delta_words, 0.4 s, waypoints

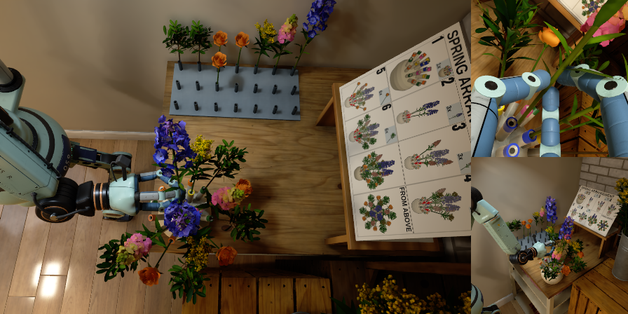R -102 695 150, 97 20 13, 16 -14 -98, 10, tips 0 -8 144, 12 9 147, -13 9 147. Base. Camera 955, 4 95 32, 100 -4 0

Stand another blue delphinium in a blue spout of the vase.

R right 2 down 8 near 2 cw 1 tipleft 1 close 10t500508496i499495499m501494498 B500500500
